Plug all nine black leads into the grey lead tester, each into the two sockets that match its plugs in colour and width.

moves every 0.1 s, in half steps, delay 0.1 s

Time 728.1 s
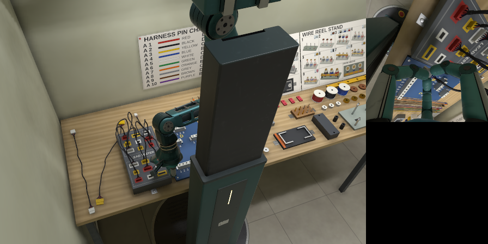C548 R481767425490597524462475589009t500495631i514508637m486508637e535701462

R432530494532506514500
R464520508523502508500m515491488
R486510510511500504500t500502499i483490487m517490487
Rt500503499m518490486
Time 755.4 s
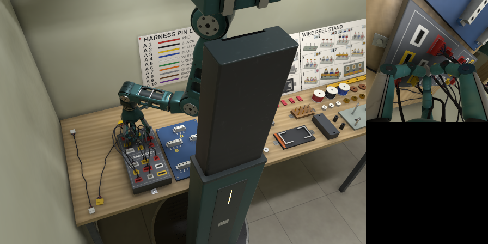C548 R451772466518589458534454418012t500489636i514508639m486508639e508703454

Ri476486476m524486476
Ri475486475
Ri475485474m525486475
Rm526485474
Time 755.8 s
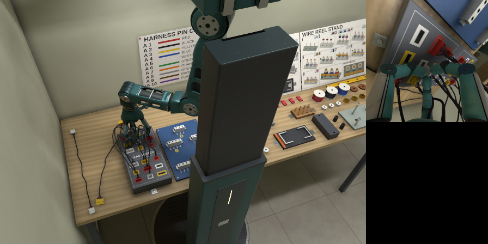C548 R451772466518589458534454418012t500489636i514508639m486508639e508703454

Ri474485473m526485473
hold
Ri474485472
Rm526485472
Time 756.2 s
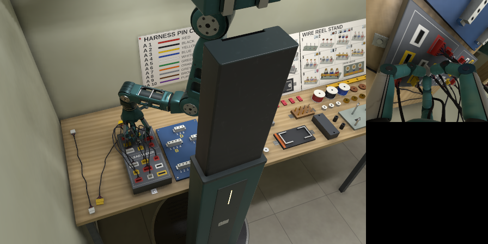C548 R451772466518589458534454418012t500489636i514508639m486508639e508703454

R500506500502502498500
R500512502504502499500
R498512502
R500512500504500501500
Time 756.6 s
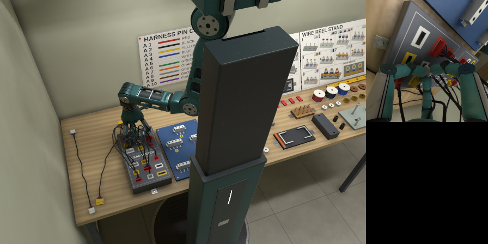C548 R451774466518589459533455417012t500489636i514508639m486508639e507703454

R500508502506500503500i474485472
R500506502509500506500m526485472
R499504504515500507500
R499504506519500510500
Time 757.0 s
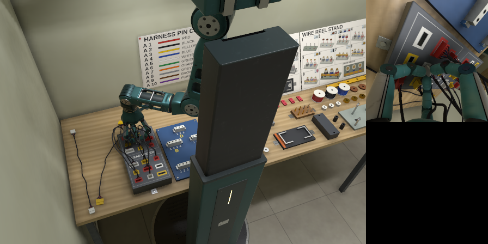C548 R450774466516592463534460415012t500489636i514508639m486508639e508703453

R499504506521500510500
R499504504519500508500
R500506502513498506500
hold
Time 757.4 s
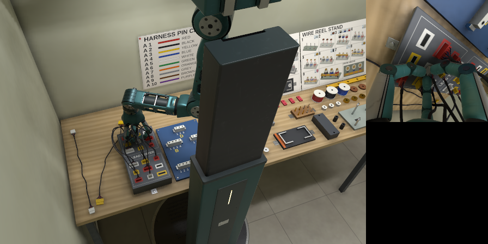C548 R450774468510596475536473410012t500489636i514508639m487508638e513704451

R500508502504500503500
hold
hold
hold
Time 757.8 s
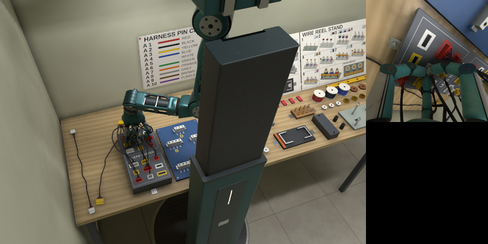C548 R450774468509597477536476410012t500489636i514508639m487508638e514704451

hold
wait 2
R500510498500502500500
R502512498
R502516500
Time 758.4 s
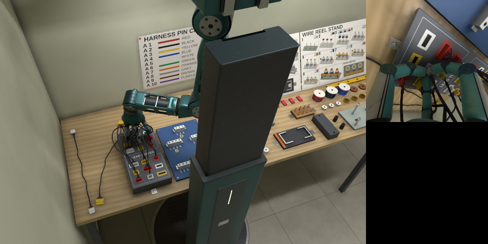C548 R450774468509597477536475410012t500489636i515508639m487508637e514704451

R502518498
R500522498502500500500
R502524498
R502524498
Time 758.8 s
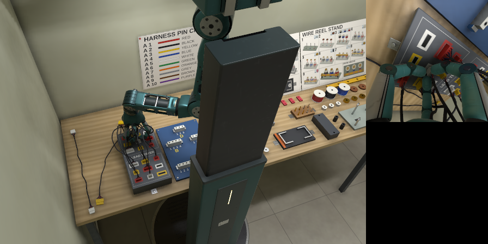C548 R450775468509597477536475410013t500489636i515509638m487508637e514703451

R502524498m525485475
R502526498
Rm525485476
hold
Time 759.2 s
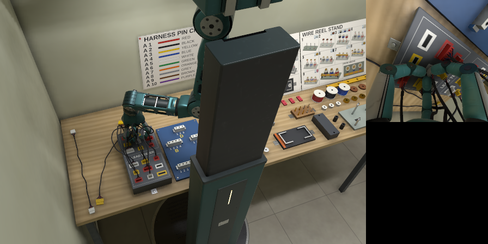C548 R450775468509597477536475410013t500489636i515509637m487508636e513703451

hold
R502526498m525485477
R502528498i473484474
R504528499
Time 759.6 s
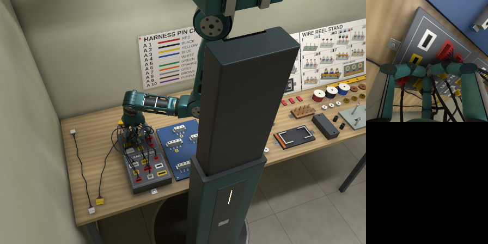C548 R450775468509597477536475410013t500489636i515509637m487508636e513703451

R504530499i473484475m525485478
hold
R504528501m525485478
R504524501i472484475
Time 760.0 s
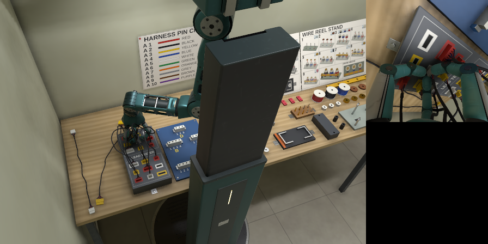C548 R450776468509597477536475410013t500489636i515509637m487507637e513704451

Rm525485479
Ri473484476
hold
Rt500495500i476486478m521488481
R504524499504500501500t500490500i481489479m516491483
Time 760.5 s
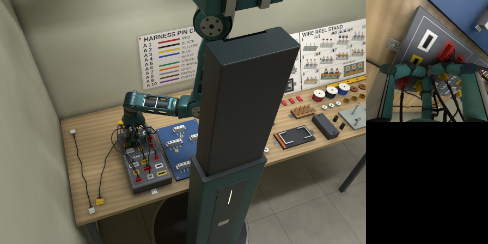C548 R450776468509597477535475410013t500489636i515509637m487507637e513704451

R504522499506500501500t500490500i483490480m514492484
R504520499510500502500i484491481m512493485
R502518500512500502500t500496500i485491482m511493486
R502516500511500504500t500497501m510494488
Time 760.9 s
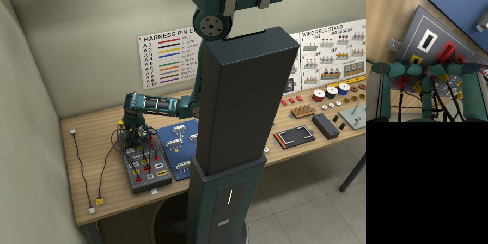C548 R450777468508598480536478409019t500479636i515509635m487508634e514704451

R502514500511500504500t500497501i486492485m510495489
R502514500509500504500i487492487m509495491
Rt500499501i488493489m509495492
Ri489493490m508495493
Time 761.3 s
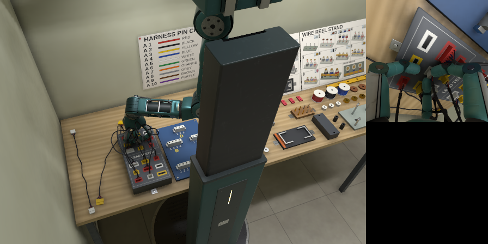C548 R450777468505599486536485408022t500476636i515508632m485508633e517704450

Ri489494491m507496493
Ri490494492m506496494
Rt500501500i491495493m506497495
Ri492495494m505497496
Ri493496496m504498497
Ri493496497m503498498
Ri494497498m502499499
Ri495497499m501499499
Ri496498500m501500500
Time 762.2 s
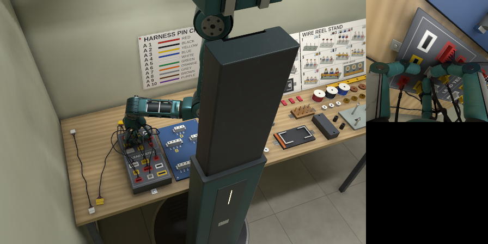C548 R450777468505599486536486408021t500477636i515508632m485509633e517704450

Ri497498500m500500501
R500516500i498499501m499501501
Ri499500502m498501502
Ri500500502m497502502
Ri501501503m496502503
Ri503501503m495503503
Ri504502504m494504504
Ri505503504m493504504
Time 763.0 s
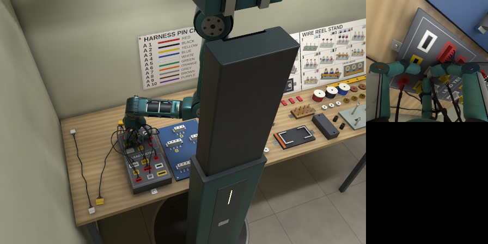C548 R450777468505599486536486408021t500477636i514508634m485509634e517704450

Ri506503504m492505504
Ri507504505m491505505
Ri508505505m490506505
Ri509505505m489506505
Ri510506505m488507506
hold
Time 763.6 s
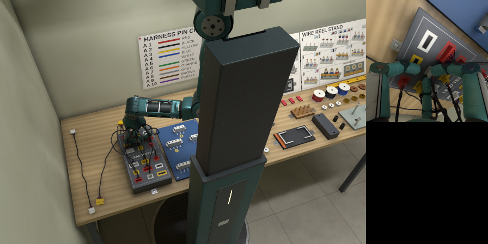C548 R450777468505599486536486408022t500477636i515509635m485509634e517704450

Ri511506506m487508506
Ri512507506m486508506
Ri512507506m485509506
Ri513507506
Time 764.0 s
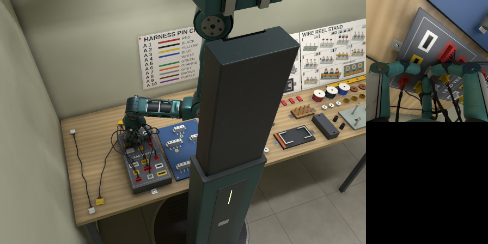C548 R450777468505599486536486408023t500477637i516509635m484509635e517704450

Ri513508506m484509506
Ri514508506m484510506
R502512498500500498500m483510506
R502490498491500494500i514508506m483510507
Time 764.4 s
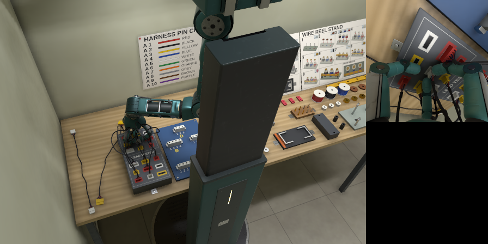C548 R450777468505599486536486408025t500477637i517510635m483510635e517704450

R500466502483500493500i514508506m484509506
R490462521487500496500
R484470542i502501500m498501500
R487478561i498499499m502499499
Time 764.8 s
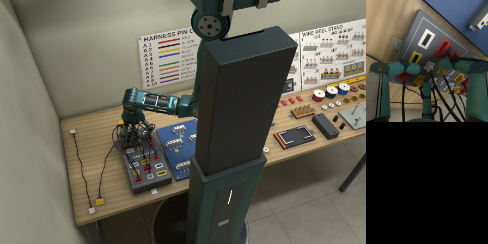C548 R449772469508597477535476410047t500477637i530517641m468518641e514704451

R493480572i495497498m509495497
R503480574i491495497m511493496
R510480565i492495496m510494496
R509488538
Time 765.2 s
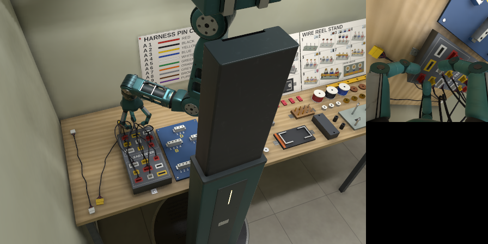C548 R448767484508597477535475410038t500477637i526515640m475515639e509703454

Ri497498498
R502498500
hold
R498498502t500497500i502501500m497502500
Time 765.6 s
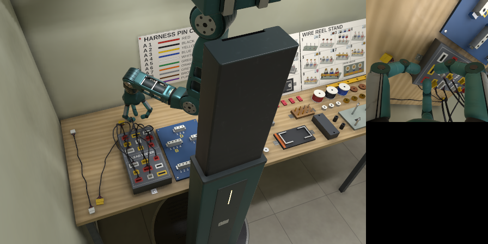C548 R449765489508597477535476410029t500477637i520512636m480511637e509703455

R490478508505500497500
R480450519511498494500
R466426532515500495500
R454414542515502495500
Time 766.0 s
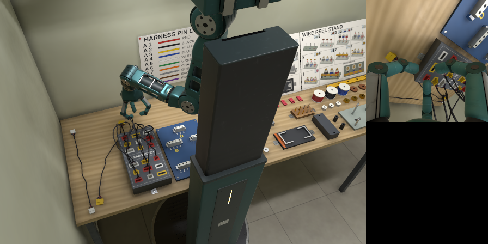C548 R447760491510598481535479409034t500475637i522513637m478513637e506703456

R441414546515506495500
R427420542514506492500
R412432523506504489500
R404444503501500486500
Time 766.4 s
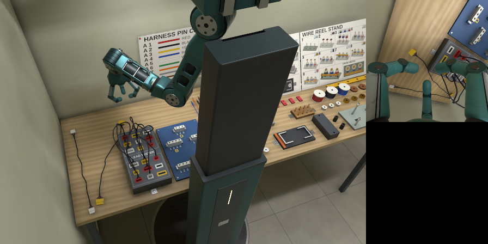C548 R435741501514599492531488406035t500474637i522513637m477513637e490698462

R415460488499498486500
R436472484498496489500
R466486488499498496500
hold
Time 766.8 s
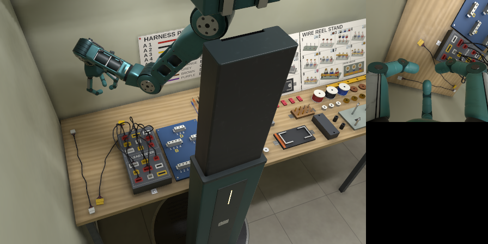C548 R417732500524597492531484406035t500474637i522513637m477513637e470687467

R502500500
hold
hold
R498510500e500510500
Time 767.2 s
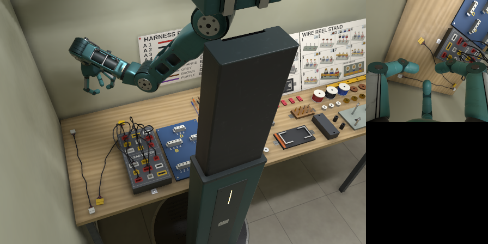C548 R416731499524597492531484406035t500474637i522513637m477513637e468686467

R500522500e500522500
R500536500e500534500
R500546500e500540498
R500550500e502544498
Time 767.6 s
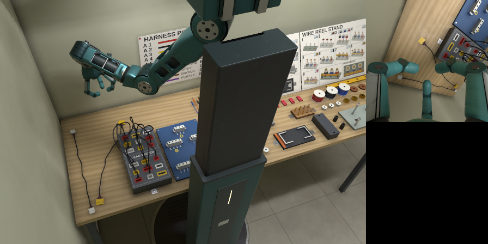C548 R416736499524597492531484406035t500474637i522513637m477513637e468691467

R500548500e502544498
R500542500e500542500
R500540500e500542500
R500542500e500542500
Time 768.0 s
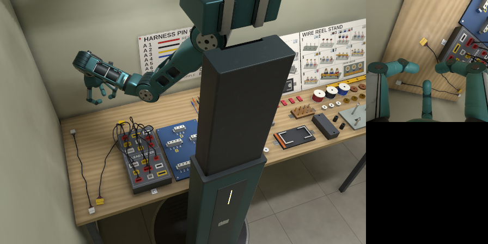C548 R416746499524597492531484406035t500474637i522513637m477513637e468700466

R502540500e500542500
R502540500e500542500
R500538500e500542500
R500528500e498540500
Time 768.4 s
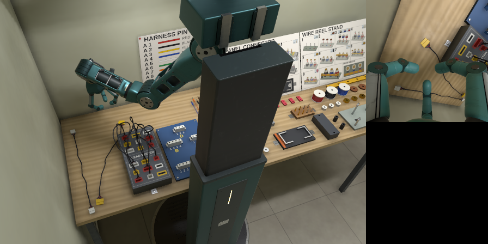C548 R416755499524597492531484406035t500474637i522513637m477513637e469709466

R500512500e498522500
hold
hold
hold
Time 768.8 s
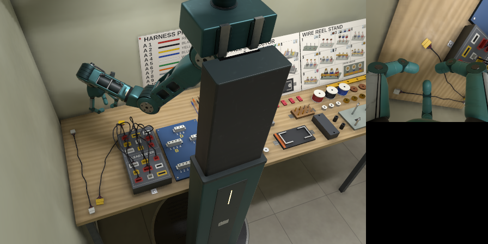C548 R416759499524597492531484406035t500474637i522513637m477513637e468714467

hold
R479510494507492505500
R453516489514484511500
R432520483521478516500
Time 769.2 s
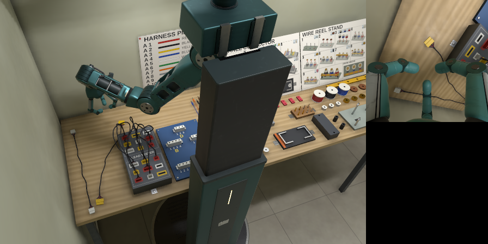C548 R413760498522597496535488407035t500474637i522513637m477513637e468714466

R414520482526472523500
R408510481526472525500
R407500477523476529500
R412504470521474532500
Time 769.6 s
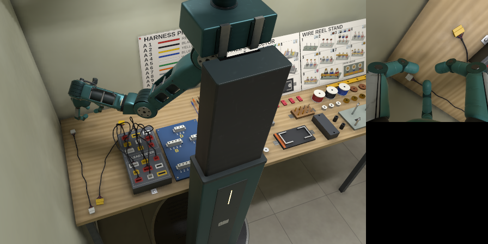C548 R394763495505599516552511415035t500474637i522513637m477513637e465713460

R422516459519470532500
R444540449515462531500
R467560445511458526500
R488554457507466520500
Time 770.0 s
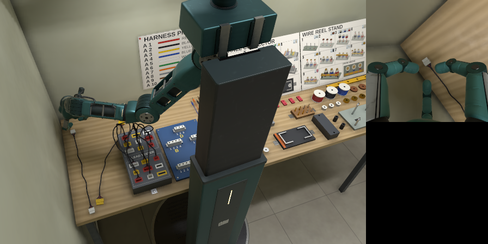C548 R378769486479594526566534433035t500474637i522513637m477513637e466715454

R499536471504478513500
R502518488501490506500
R501506496500496502500
hold
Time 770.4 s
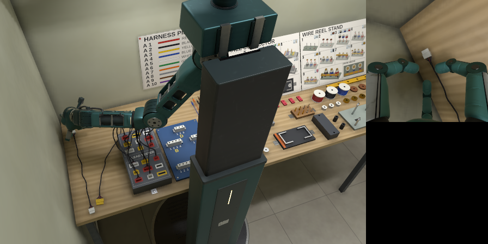C548 R377776481468591525572540444035t500474637i522513637m477513637e473719453

hold
hold
R492524521
R483546538500502502500
R481548535
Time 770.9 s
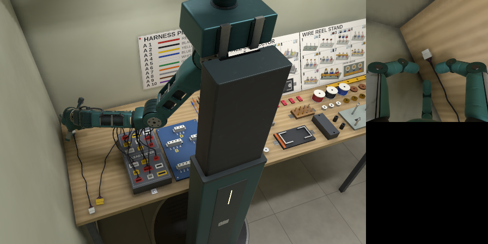C548 R376778482468591525572540444035t500474637i522513637m477513637e472718453

R485538524
R494524511
R500512502
R502508500
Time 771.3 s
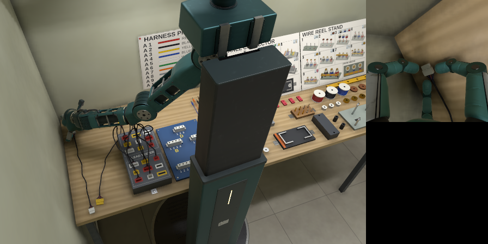C548 R373786488468591525572541443035t500474637i522513637m477513637e464713456

R500504500
hold
hold
hold
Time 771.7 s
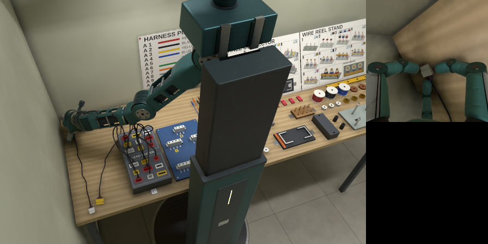C548 R373787488468591525572541443035t500474637i522513637m477513637e463712456

R515500505
R530500512
R536500515
R536500515
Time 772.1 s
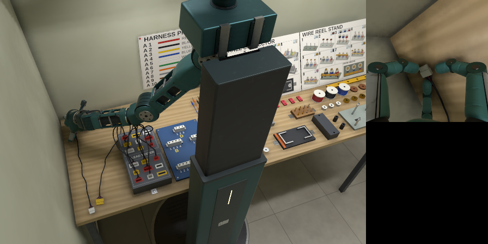C548 R376787489468591525572541443035t500474637i522513636m477513637e468715457

R534500514
R534502514
R534500512
R534500512
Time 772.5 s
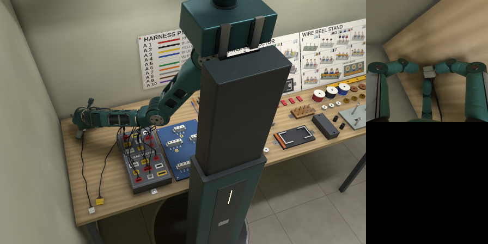C548 R384787492468591525571541443035t500474637i522513636m477513637e477721457

R534500514
R534500514
R534500514
R534500514
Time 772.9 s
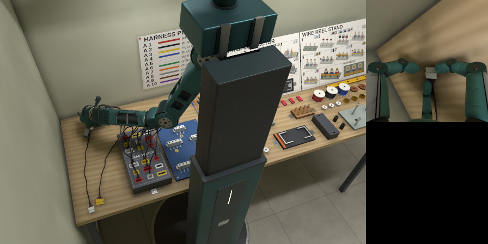C548 R391787495468591525572541443035t500474637i522513636m477513637e485725457

R534502514
R530500512
R517498507
R502496500
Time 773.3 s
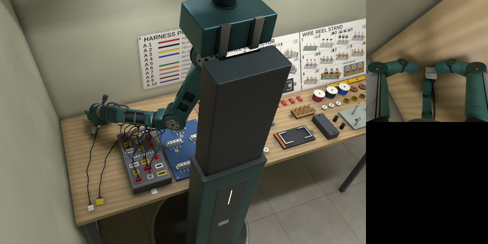C548 R399787498468591525572541443035t500474637i522513636m477513637e492727457

R500484500
R502472500500504500500
R503472496502524500500
R500472490506546501500
